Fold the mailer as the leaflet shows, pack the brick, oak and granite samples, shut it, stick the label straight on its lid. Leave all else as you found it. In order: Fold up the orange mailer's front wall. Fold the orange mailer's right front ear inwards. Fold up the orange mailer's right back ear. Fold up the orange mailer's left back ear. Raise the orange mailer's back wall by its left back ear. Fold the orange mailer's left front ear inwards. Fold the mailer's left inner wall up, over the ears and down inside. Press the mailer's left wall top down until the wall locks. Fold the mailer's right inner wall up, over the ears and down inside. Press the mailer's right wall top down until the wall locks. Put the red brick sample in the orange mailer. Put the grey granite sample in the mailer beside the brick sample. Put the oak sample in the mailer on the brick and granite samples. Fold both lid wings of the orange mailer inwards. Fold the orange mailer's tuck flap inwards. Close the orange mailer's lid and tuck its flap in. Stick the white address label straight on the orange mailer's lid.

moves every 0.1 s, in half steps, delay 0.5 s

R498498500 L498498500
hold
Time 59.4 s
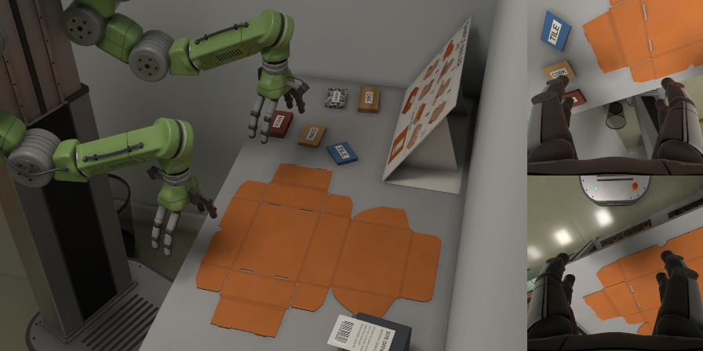C540 R448787547500600500562500578126t518426647i518574647m482574647r482426647e373741556 L501769619500600500438500422126t518574647i518426647m482426647r482574647e428728633

Re500498500 Le504512500
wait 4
B500500503
R498500500 B502498513
B506495529
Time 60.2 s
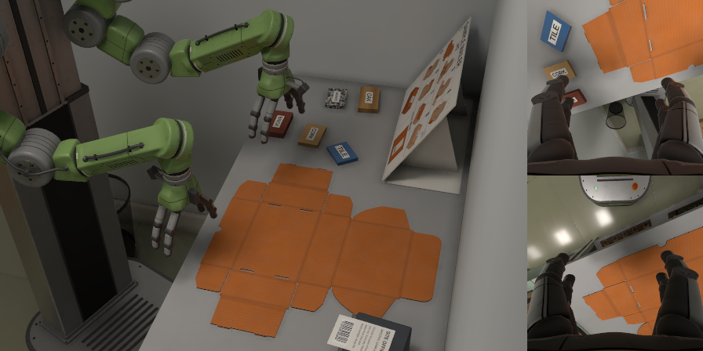C540 R448787547500600500562500578126t518426647i518574647m482574647r482426647e373741556 L501769619500600500438500422126t518574647i518426647m482426647r482574647e429730633

B509493545
B511491557
B513490565
B514490568
B513490566
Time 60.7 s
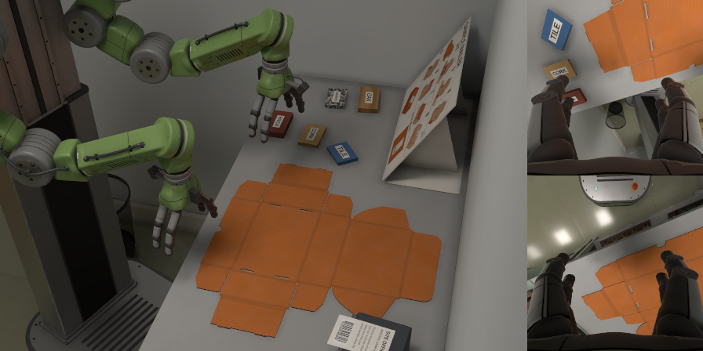C540 R449787549500600500560500580126t518426647i518574647m482574647r482426647e375741555 L500769622500600500440500420126t518574647i518426647m482426647r482574647e428729634

B512491560
B510493549
B506495534
B503497517
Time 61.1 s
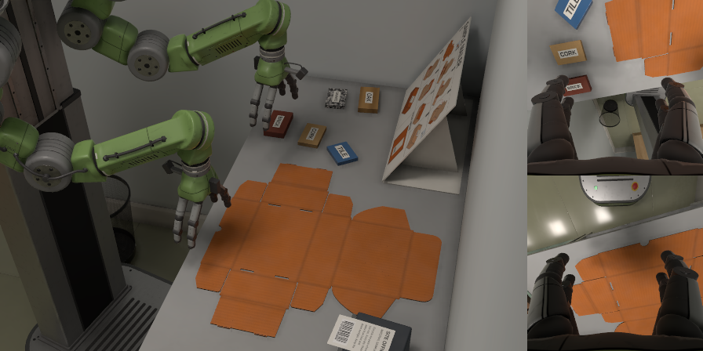C540 R461788556500600500545500589126t518426647i518574647m482574647r482426647e387741550 L498769638500600500454500411126t518574647i518426647m482426647r482574647e424729638

hold
hold
hold
hold
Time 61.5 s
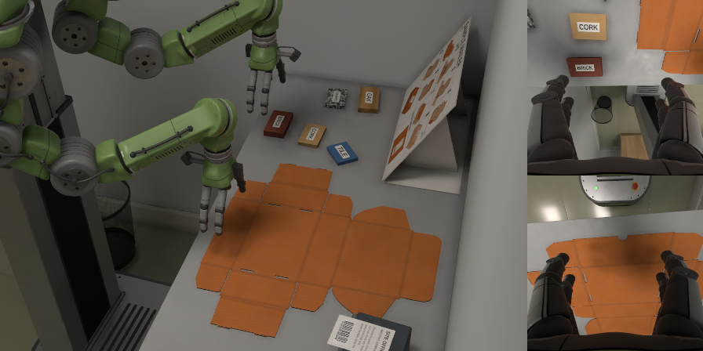C540 R469788565500600500531500595126t518426647i518574647m482574647r482426647e396741548 L494769651500600500469500405126t518574647i518426647m482426647r482574647e421729639

hold
R498498498 L498498498
Re502506500 L498496500e502504502
Re504514502 Le504508502
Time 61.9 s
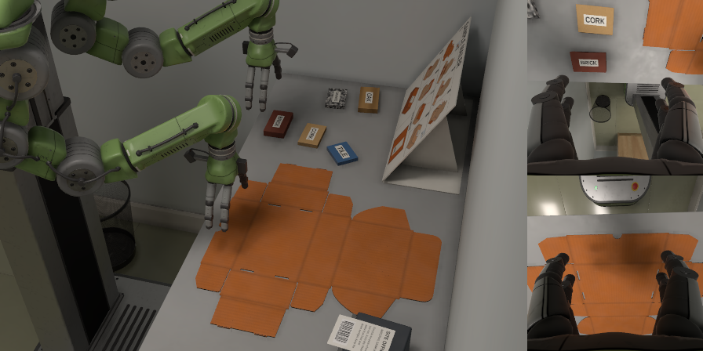C540 R470787567500600500528500596126t518426647i518574647m482574647r482426647e398741547 L492769654500600500471500404126t518574647i518426647m482426647r482574647e420729640

Re506516502 L496498500e504508502
R498500500e504510502 Le502504502
Re504504502 L498500498e502502502
hold
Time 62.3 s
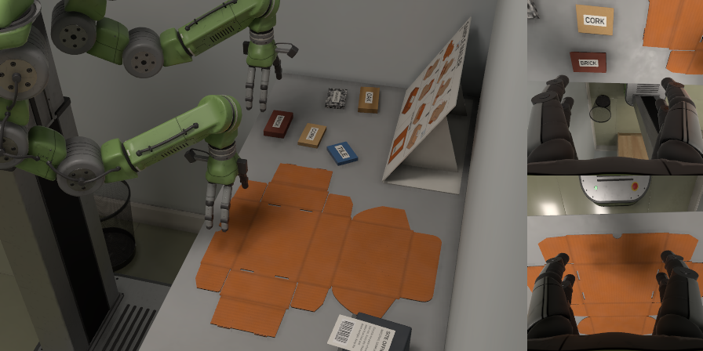C540 R471787567500600500529500596126t518426647i518574647m482574647r482426647e398741547 L493769654500600500471500404126t518574647i518426647m482426647r482574647e421729640

hold
L498498500
hold
hold
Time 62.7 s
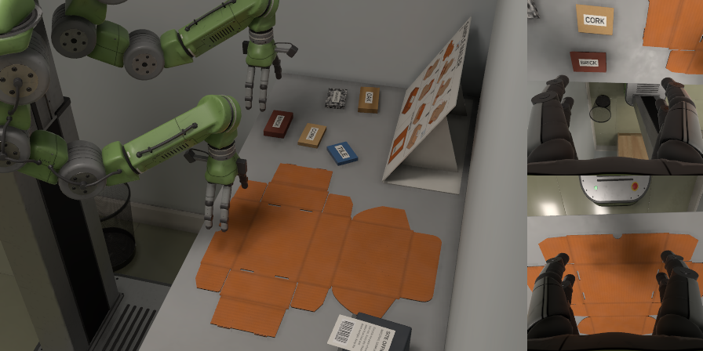C540 R470788567500600500529500596126t518426647i518574647m482574647r482426647e398744548 L492768654500600500471500404126t518574647i518426647m482426647r482574647e421731640

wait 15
R498500500500506500500t500501500i500499500m500499500r500501500e502512500 L500502490t500499500i500501500m500501500r500499500
R496502498500512498500t500507500i500494500m500494500r500506500e498516500 L502506476t500493500i500507500m500507500r500493500
R494504496502520498500t500512500i500488500m500488500r500512500 L506510454t500488500i500512500m500512500r500488500
R492506494502530496500t500511500i500489500m500489500r500511500 L510512438t500491500i500506500m500506500r500494500
R490510494502536496500t500509499i500490499m500490499r500510499 L513516428t500491502i500514503m500514503r500486503
R490510494502536496500t500506500i500489500m500489500r500511500 L513518424t500504500i500501500m500501500r500499500
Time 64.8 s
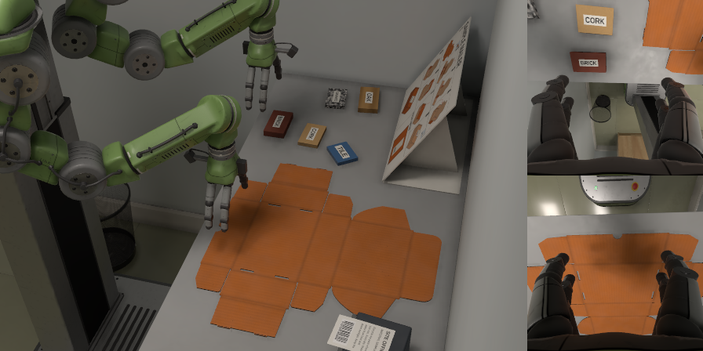C540 R470788567500600500529500596126t518426647i518574647m482574647r482426647e398744548 L492769654500600500471500404126t518574647i518426647m482426647r482574647e421731640

R490510494502536498500t500505500i500489500m500489500r500511500 L513518424t500501499i500502499m500502499r500498499
R490508494502536498500t500505500i500488500m500488500r500512500 L513518424t500500498i500498498m500498498r500502498
R492508494502538496500t500507500i500489497m500489497r500511497 L513518424t500494501i500506501m500506501r500494501
R490510494502538496500t500508500i500489492m500489492r500511492 L513518424t500479501i500530500m500530500r500470500
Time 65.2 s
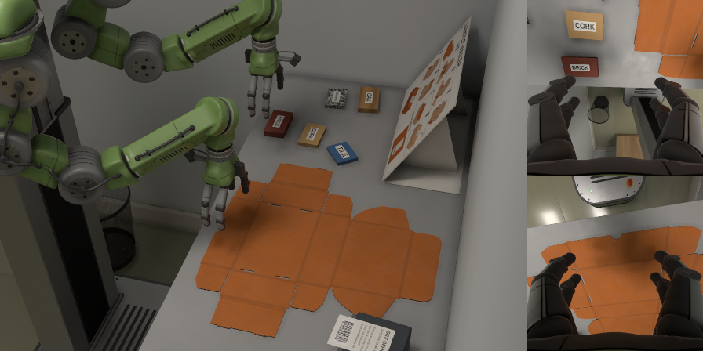C540 R470789566502600501546498589107t518439647i518561647m482561647r482439647e396748547 L495771643499600501471500404111t518563647i518436647m482436647r482564647e422733638

R490510494502536496500t500508500i500487486m500487486r500513486 L513518424t500499500i500499500m500499500r500501500
R490508494502536496500t500509497i500488487m500488487r500512487 L513516424t500506498
R490508494502536496500t500509493i500489492m500489492r500511492 L513516426i500483498m500483498r500517498
R492510494502536496500t500509490i500497497m500497497r500503497 L515516426t500504499
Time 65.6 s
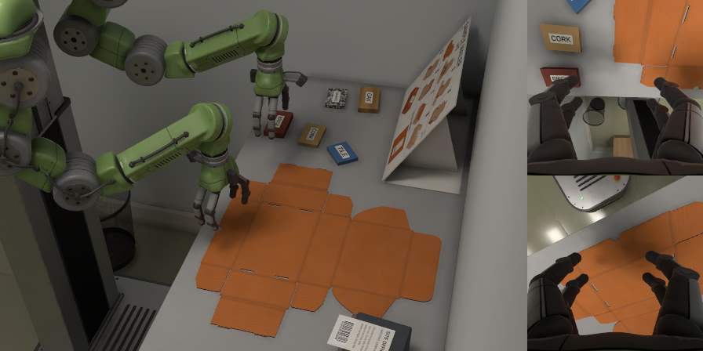C540 R468791565504600501565496576088t518445647i518550647m482550647r482450647e394750546 L497775629499600501471501404107t518563647i518440647m482440647r482560647e424733637

R492510496502538496500t500511487i500497499m500497499r500503499 L513518424t500501500
R490508496502538496500t500510490i500497499m500497499r500503499 L513518424
R490508496502536496500t500508495 L513518424
R490510494502536496500t500502502i500496499m500496499r500504499e492502498 L515518426e530506468
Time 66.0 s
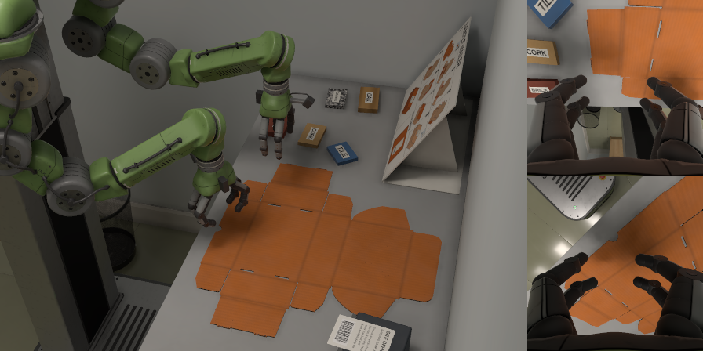C540 R467793564507600501584493554061t518456646i518533634m482533634r482467634e390753545 L501779612499600501471501404094t518557647i518446648m482446648r482554648e429733633

R490510494502536496500t500504501i500486494m500486494r500514494e492498498 L515516426e530506466
R490510494502538496500t500498499i500500501m500500501r500500501e486504496 L513516424
R490508496502538496500t500503497i500502501m500502501r500498501 L513516426
R490508496502536496500t500501499i500507503m500507503r500493503 L513518428
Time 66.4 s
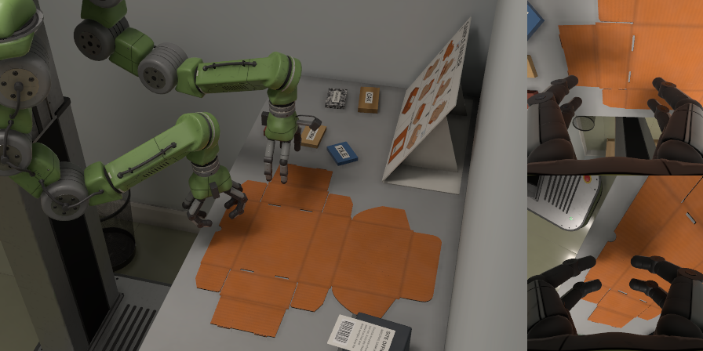C540 R465795563511599500595490529042t518470632i518527631m482527631r482473631e387755544 L504784596499600501471501404106t518561646i518439646m482439646r482561646e435733627

R492508496502532496500 L513514434
R492508496502528498500 L510514442
R494504498500520498500 L508508460
R496502500500512498500 L504504476
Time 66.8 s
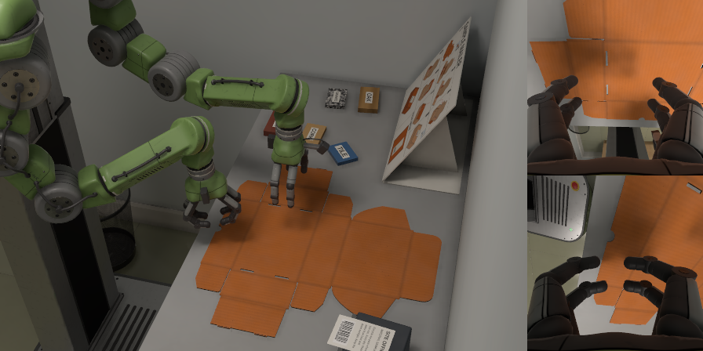C540 R464797562513599498599487501029t518474632i518518628m482518628r482482628e384756544 L507788579499600501471501404106t518561646i518439646m482439646r482561646e442734619

hold
R498500502500502500500 L498500500
hold
hold
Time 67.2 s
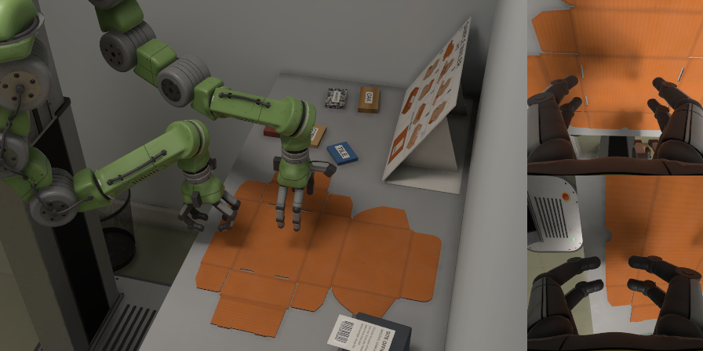C540 R462799560515599496596485477034t518474631i518525631m482525631r482475631e381757543 L510791565499600501471501404106t518561646i518439646m482439646r482561646e448732610

hold
hold
R498498500
L498498502
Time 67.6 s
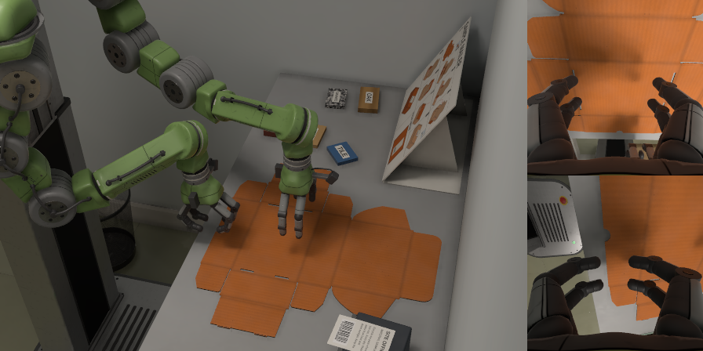C540 R462800560515599496594484471035t518474631i518525631m482525631r482475631e381757543 L511792562500600501471501404106t518561646i518439646m482439646r482561646e450731608

R498498502
R498498502
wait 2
R498504500 L496508504
R500512502 L496522508
R502522502 L496544506
R502530502 L500560502
R502532502 L500560502
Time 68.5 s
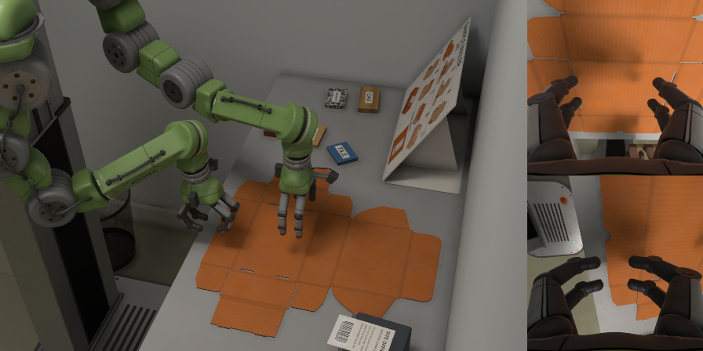C540 R462799560515599496594484471035t518474631i518525631m482525631r482475631e381757543 L511792562500600500471500404106t518561646i518439646m482439646r482561646e449731609

R502528502 L498546502
R502520502 L498532500
R500510502 L498524500
R498504502 L498520502
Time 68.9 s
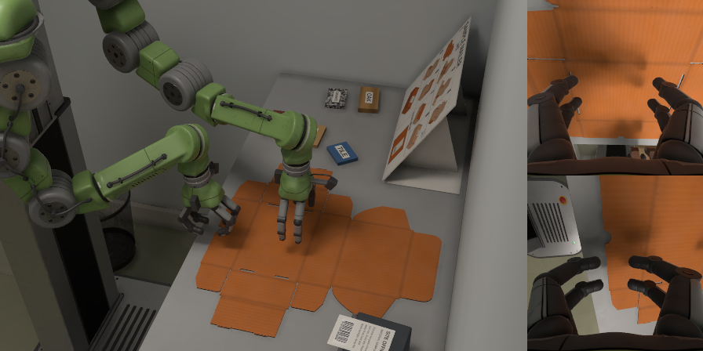C540 R462803560515599495594485471035t518474631i518525631m482525631r482475631e381758543 L510799563499600501471500404106t518561646i518439646m482439646r482561646e449733609

L496528504
L498534504i500501501m500501501r500500501
L498538504i500502501
hold
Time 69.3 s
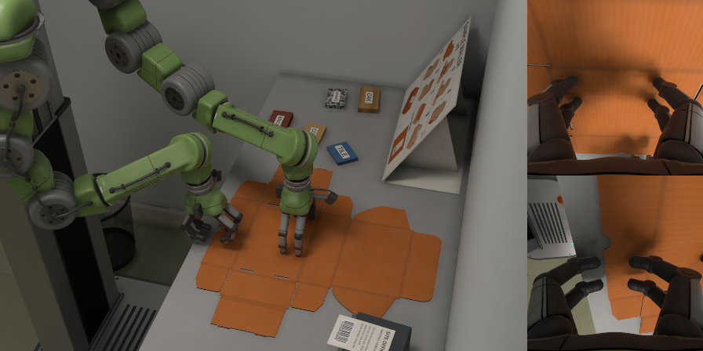C540 R463809561515599495594485471035t518474631i518525631m482525631r482475631e380759543 L510808563500600500471500404107t518561646i518439646m482439646r482561646e450736609

R506502498 Lm500502501
Li500503501
Lm500503502r500501502
Li500504501
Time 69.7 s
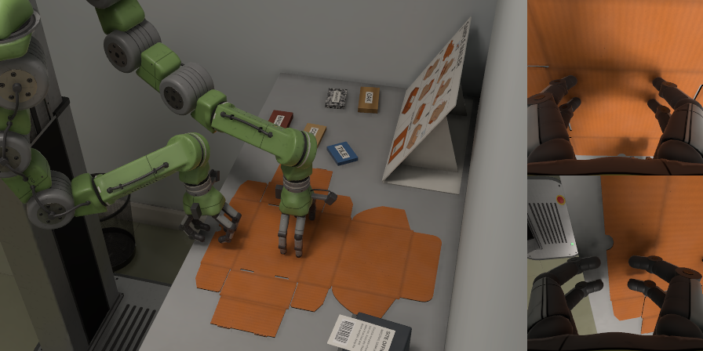C540 R462809561515599495594484471035t518474631i518525631m482525631r482475631e380759543 L510808562500600500471500404108t518561646i518438646m482438646r482561646e450736608

hold
R506502498 Li500504502m500504502
R510504496
Li500504502
R508502498
Li500505501
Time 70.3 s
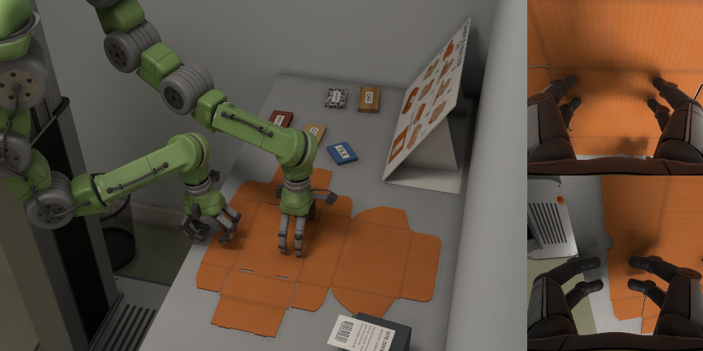C540 R462809561515599495594484471035t518474631i518525631m482525631r482475631e380759543 L510808562500600500471500404107t518561646i518438646m482438646r482561646e451736608

Lm500504501
hold
R506508500 L494538504i500505501
R506518500500498502500 L488538506
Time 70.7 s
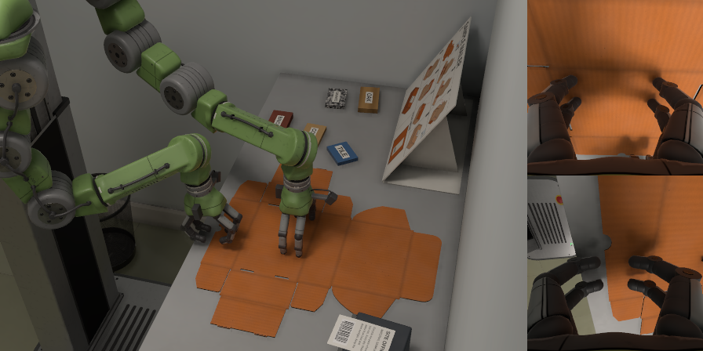C540 R463809561515599495594484471035t518474631i518525631m482525631r482475631e381759543 L510808562500600500471500404107t518561646i518438647m482438647r482561646e451736608

R508520498 L486536506m500504501
R508514498 Li500505501
R508508498 Lm500505502
R512506496 Li500506501
R514504494
R512504494
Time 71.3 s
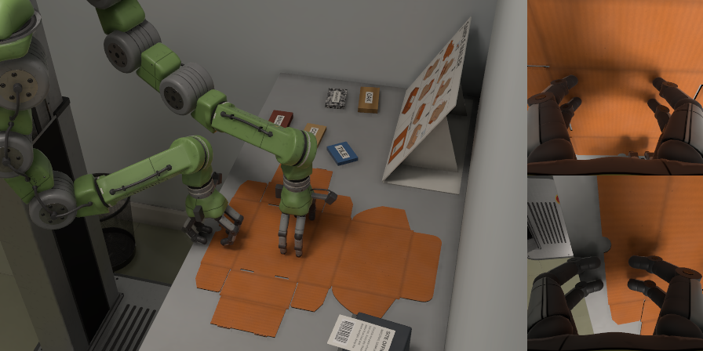C540 R463811561515599495595485472035t518474631i518525631m482525631r482475631e381759543 L510808563500600500471500404107t518561646i518439647m482439646r482561647e450736608

R510504494498500496500
R508500496498500494500t500503500r500503500
R508498496498500492500t500504500
R508496496496500490500t500505500r500504500 Li500504501
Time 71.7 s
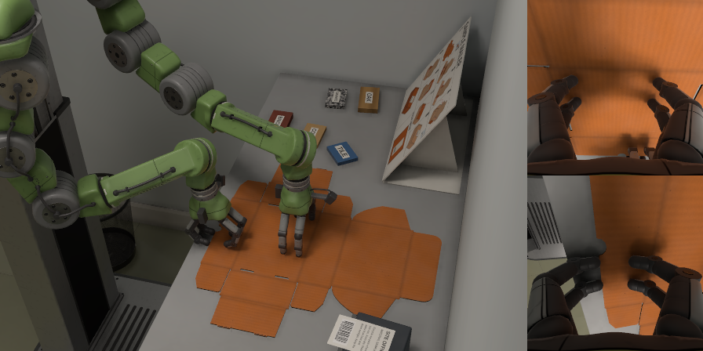C540 R465812561514599496595485472035t518474630i518525631m482525631r482474630e383760543 L510808562501600500471500404106t518561646i518439647m482438646r482561647e450736609

R510492496496500488500t500506499r500505500 Lm500506502
R510488496496500488500t500505499i500498500m500498500r500504499
R514484494496500490500t500506497i500495498m500495498r500507497
R516480494i500494498m500494498 Li500503501
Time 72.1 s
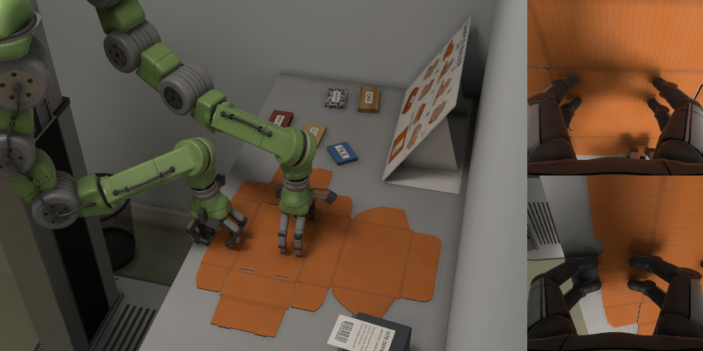C540 R466811561516599495595483472038t518472631i518525631m482525631r482472631e383760543 L510808563501600500471500404105t518561646i518440647m482439647r482561647e450736609

R520478494
R524476492 Lr500500501
R530472490500500496500t500508497
R536468490 Li500503501
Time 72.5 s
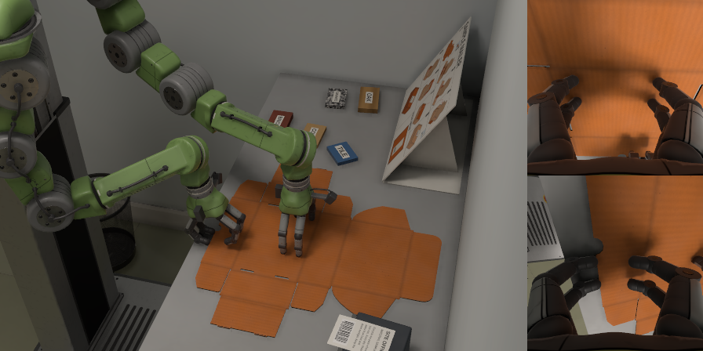C540 R466809560524597493593475473037t518470632i518523630m482523630r482471632e379761542 L510808563501600500471500404105t518561646i518440647m482439647r482561647e450736609

R542466488
R530472486t500500501i500506502m500506502r500500501
R528470478498500498500t500498501 Lm500507502r500498501
R530474472
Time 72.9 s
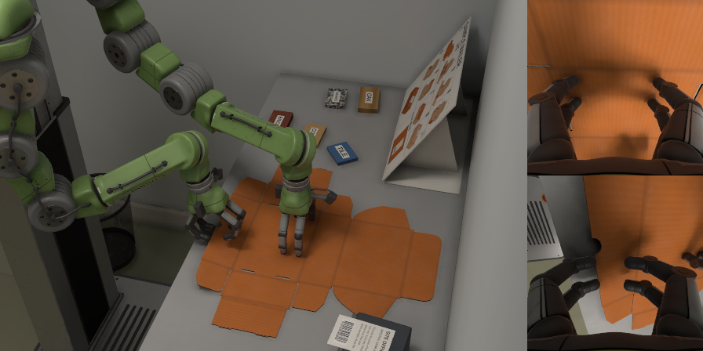C540 R467806560524597493593475473035t518468632i518519629m482519629r482469632e380761543 L510808562501600500471500404106t518561646i518440647m482439647r482561647e450736609

R534478464500500502500 Li500502500m500507501
R534484458502500506500
R534496456502502506500 Lr500497501
R532508458
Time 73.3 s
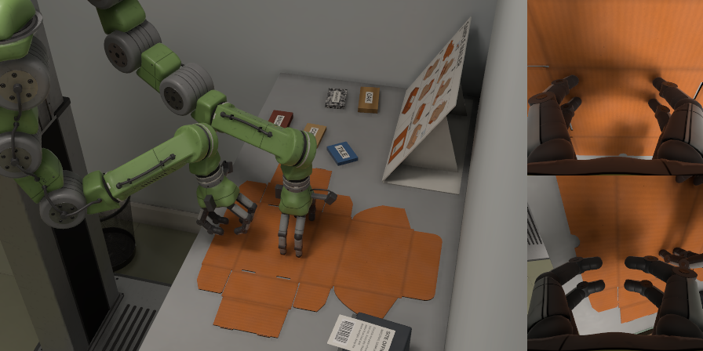C540 R474799557526596493593473473030t518476630i518522630m482522630r482477630e386760544 L510808562501600500471500404106t518561646i518440647m482439647r482562647e450736609

R530514464498500496500 Lr500496501
R530518468496500490500
R526520476496500488500 Li500502501m500508502
R522518486496500486500 Lr500495502
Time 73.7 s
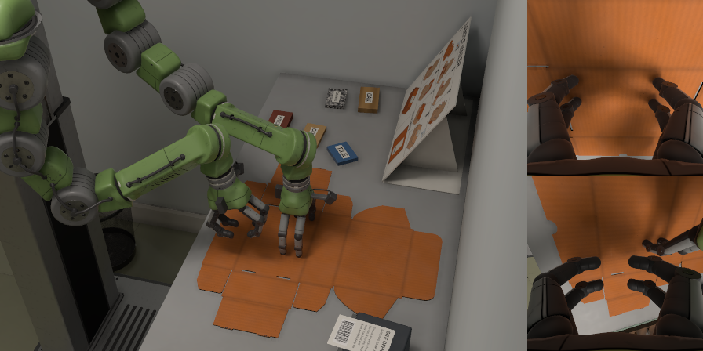C540 R481794549524597494593475473034t518475630i518525631m482525631r482475631e393759545 L510808562501600500471500404105t518561646i518440646m482439646r482562646e450736609

R518516494496500490500
R514512498
R508506498500500498500 Lr500495502
Lr500494502
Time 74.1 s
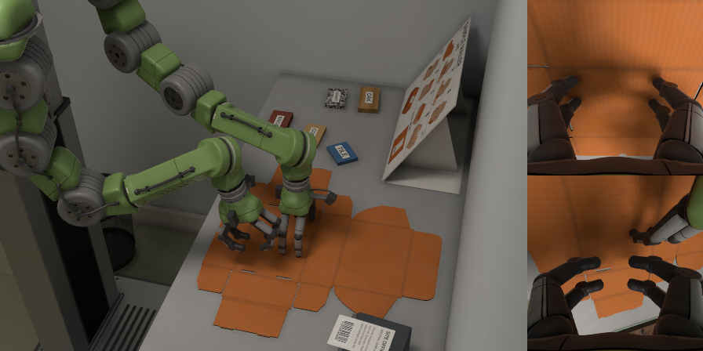C540 R488798541527596492592472473034t518475630i518525631m482525631r482475631e397759544 L510808562501600500471500404106t518561646i518439646m482438646r482562646e450736609

R490494504502500504500 Lm500509502
R474488510504500512500 Lm500509503
R458490514506500520500
R446498514506500526500 Lm500510503r500493502
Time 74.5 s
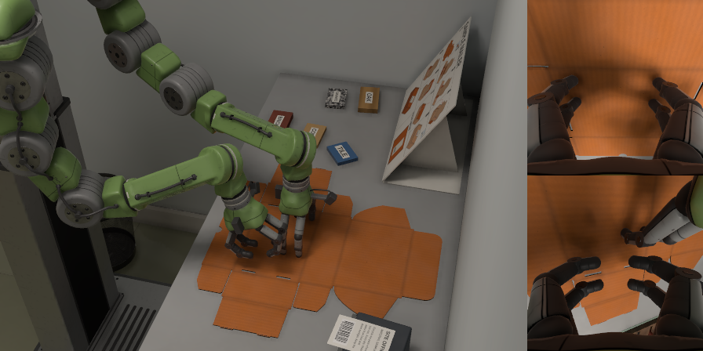C540 R491801540532594490590467473034t518475630i518525631m482525631r482475631e397760544 L510808562501600500471500404106t518561646i518439646m482438646r482562646e450736609

R442518496506498526500 Lr500493503
R440542472508494526500
R450552454506486524500
R468552446504476520500 Li500502501
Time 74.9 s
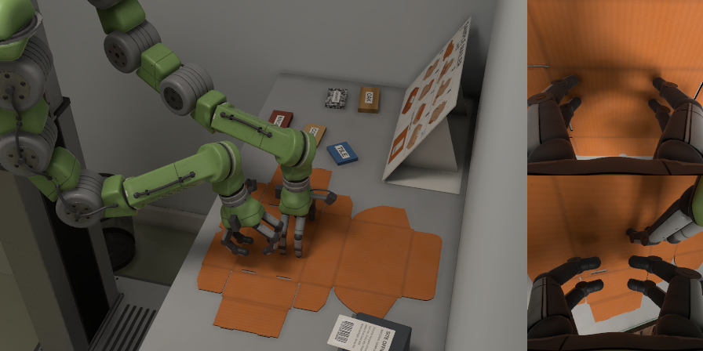C540 R487799541527596492592472473034t518475630i518525631m482525631r482475631e396760544 L510808562501600500471500404106t518561646i518439646m482438646r482562646e450736609

R484542454502474514500 Lm500511502r500492502
R492530466502480510500 Li500502501
R498518480500488506500
R500506492
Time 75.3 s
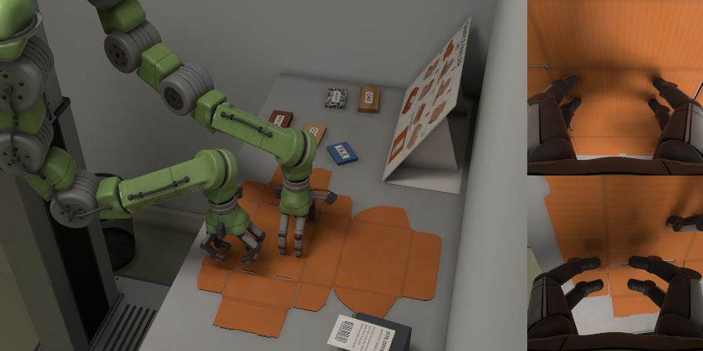C540 R474804538509600498596490475034t518475630i518525631m482525631r482475631e394759543 L510808562500600500471500404106t518561646i518439647m482438647r482562647e450736608

Lr500492502
Rr500499501
Rm500501501 Li500501501m500512502r500491502
R500496500r500498501 L486540508
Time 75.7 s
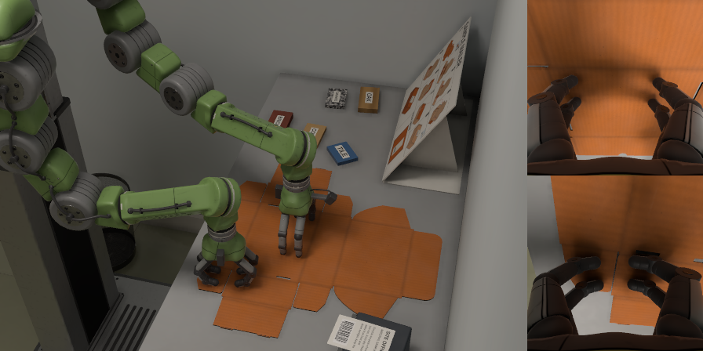C540 R471812530500600501600500491034t518475630i518525630m482525630r482476630e395759542 L510808562501600500471500404106t518561646i518439647m482438647r482562647e450736609

R500482500500504498500t500500501i500501501 L484544510
R498464514498508494500r500499500 Lr500491502
R494452534498510492500 Lr500491502
R488464560498512492500r500501500 Lm500513502
R481486582498512492500 L484544510i500502500r500490502
R479498592498512492500
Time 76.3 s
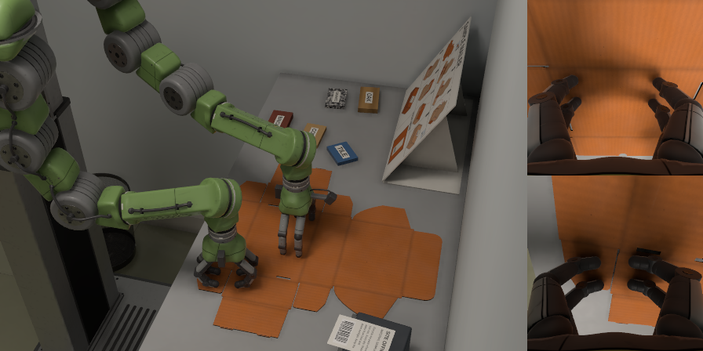C540 R470812529500600500600500492034t518475630i518525630m482525631r482475631e396759541 L510808562501600500471500404106t518561646i518439647m482438647r482562646e450736609

R479502592500510492500 Lm500514502
R481512582500510492500 L484544510r500490503
R488524564500510492500
R494530540502508494500 Lr500489503
